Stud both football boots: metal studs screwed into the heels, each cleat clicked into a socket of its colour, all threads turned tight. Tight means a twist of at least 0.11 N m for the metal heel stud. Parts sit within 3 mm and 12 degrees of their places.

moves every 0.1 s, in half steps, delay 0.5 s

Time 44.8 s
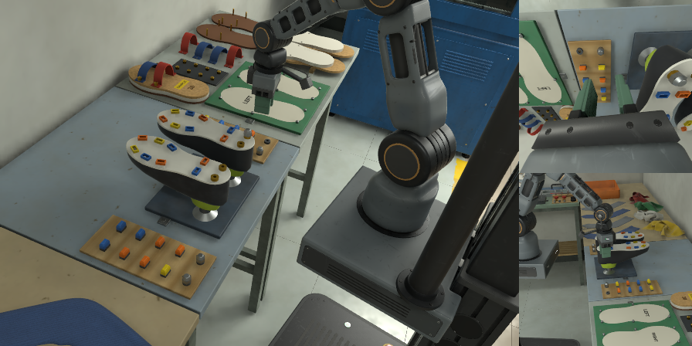C540 R519669512499600500485500401032e566566462

R502546501500486500500
R500524500
R500510500
hold
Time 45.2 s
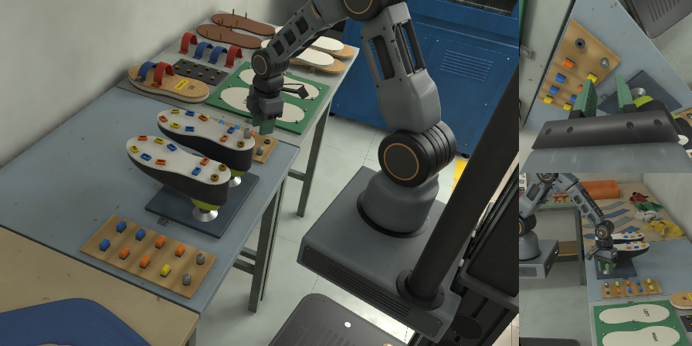C540 R520688515500600500551500414032e559574471

hold
R500500500
hold
hold
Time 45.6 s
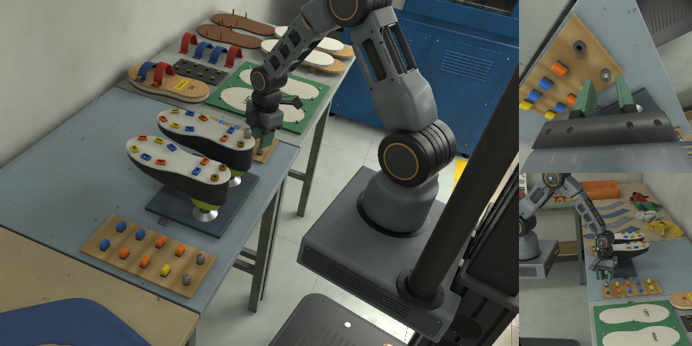C540 R521696515500600500561500421032e554579476

hold
R500512498
R500524498
R500528500
R502526500
R500520500
R500512500500500500468
hold
